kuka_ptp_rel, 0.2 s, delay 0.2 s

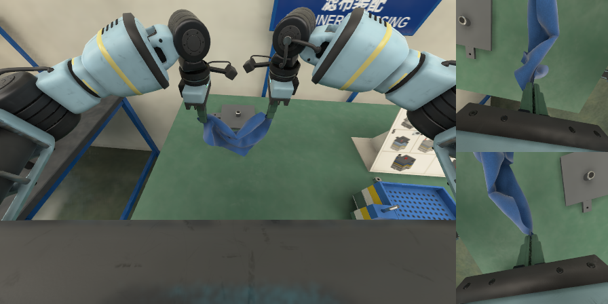R joints 111 28 -82 88 -90 98 -24, 530 -135 248, 1 0 -100, 100 -9 1, 2. L joints 107 21 -77 89 87 -102 -28, 510 75 249, 1 0 -100, -100 9 -1, 2. Torso joints 461. Base. Head 0 54. Camera 152 0 567, 58 0 -81, 0 -100 0

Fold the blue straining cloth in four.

R: PTP_REL {A1 4.93, A2 0.43, A3 -1.85, A4 0.61, A5 4.49, A6 0.41, A7 0.88}
R: GRIP(3.0)
L: PTP_REL {A1 4.32, A2 -0.59, A3 -1.11, A4 -2.73, A5 3.51, A6 -0.85, A7 -1.41}
L: GRIP(2.5)
